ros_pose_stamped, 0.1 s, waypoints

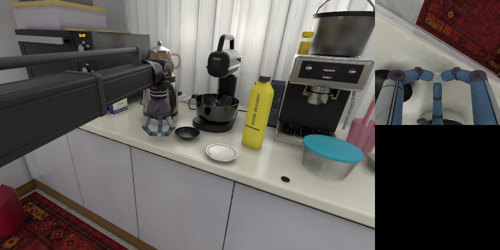R 853 142 807, 0 0 -100, 0 100 0, 18, tips 0 -18 132, 15 8 132, -14 8 132. Camera 303 -246 1154, 82 40 -41, 45 -89 4
pose: {position: {x: 0.8528, y: 0.1423, z: 0.8073}, orientation: {x: 0.000, y: 1.000, z: 0.000, w: 0.001}}
gripper: {position: 0.0178}
thumb: {thumb_x: 0.0000, thumb_y: -0.0175, thumb_z: 0.1322}
index: {index_x: 0.0145, index_y: 0.0083, index_z: 0.1321}
middle: {middle_x: -0.0143, middle_y: 0.0082, middle_z: 0.1321}

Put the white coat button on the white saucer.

pose: {position: {x: 0.8529, y: 0.1418, z: 0.8140}, orientation: {x: 0.000, y: 1.000, z: 0.000, w: 0.001}}
gripper: {position: 0.0032}
thumb: {thumb_x: 0.0000, thumb_y: -0.0130, thumb_z: 0.1296}
index: {index_x: 0.0085, index_y: 0.0043, index_z: 0.1289}
middle: {middle_x: -0.0085, middle_y: 0.0050, middle_z: 0.1287}
